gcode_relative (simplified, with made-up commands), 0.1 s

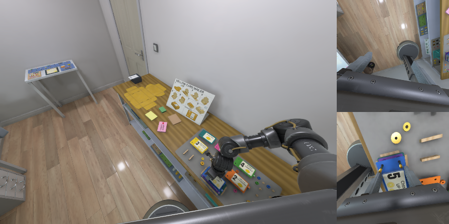R 301 -296 58, 0 0 -100, 54 -84 0, 60. L 349 468 570, 0 0 -100, 0 -100 0, 110. Base. Head -7 46. Camera 130 -10 819, 69 -9 -72, -12 -99 0

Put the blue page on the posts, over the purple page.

T1 G91 G1 X0.0 Y-0.3 Z-2.8 A0.0 B0.0 C0.0 S58.5
